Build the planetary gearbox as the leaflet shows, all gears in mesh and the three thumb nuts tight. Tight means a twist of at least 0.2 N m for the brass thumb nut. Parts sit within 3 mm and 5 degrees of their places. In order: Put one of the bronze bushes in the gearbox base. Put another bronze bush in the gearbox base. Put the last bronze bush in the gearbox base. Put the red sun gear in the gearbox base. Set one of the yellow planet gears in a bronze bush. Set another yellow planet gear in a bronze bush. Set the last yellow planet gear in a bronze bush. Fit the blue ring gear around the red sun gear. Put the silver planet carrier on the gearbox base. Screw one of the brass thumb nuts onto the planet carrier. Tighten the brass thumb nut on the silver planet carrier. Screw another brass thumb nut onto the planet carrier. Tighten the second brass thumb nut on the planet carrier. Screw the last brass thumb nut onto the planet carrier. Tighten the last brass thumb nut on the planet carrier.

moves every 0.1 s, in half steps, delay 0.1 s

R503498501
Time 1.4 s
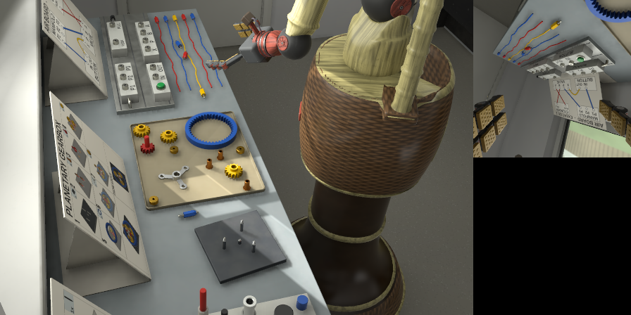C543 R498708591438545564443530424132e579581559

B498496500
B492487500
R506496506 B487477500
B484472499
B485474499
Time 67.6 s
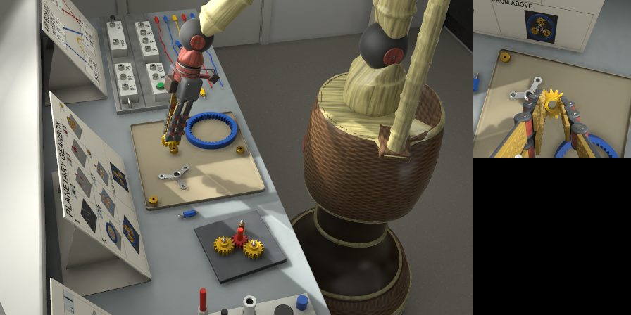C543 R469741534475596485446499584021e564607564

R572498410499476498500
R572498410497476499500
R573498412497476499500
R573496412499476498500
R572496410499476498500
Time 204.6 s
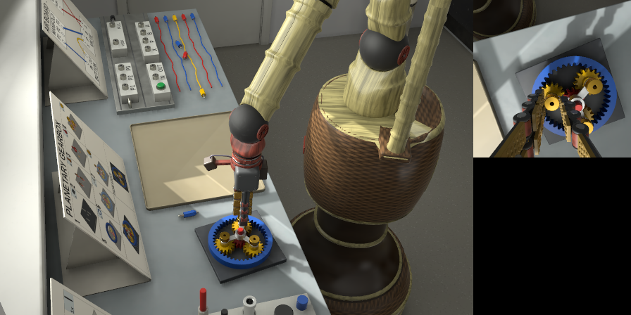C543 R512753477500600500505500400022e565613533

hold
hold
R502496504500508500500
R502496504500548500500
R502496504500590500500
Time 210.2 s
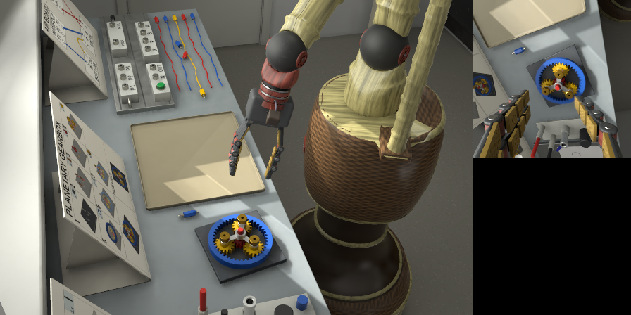C543 R515717481479595478598521498079e590595560

hold
hold
hold
hold
R504496503
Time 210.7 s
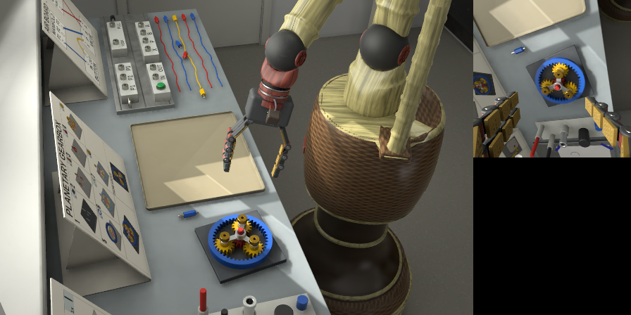C543 R515718481480595478598521498100e590595560

hold
R504496503
hold
hold
hold
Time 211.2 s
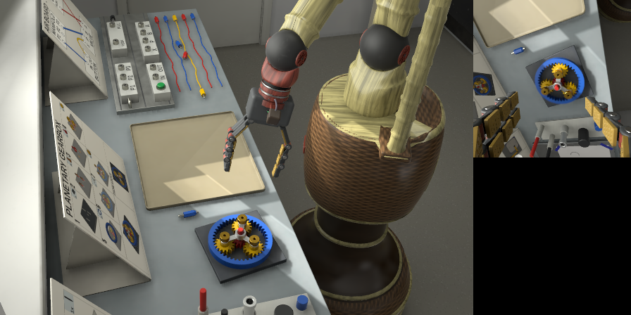C543 R516718481480595478598520498100e590595560

done
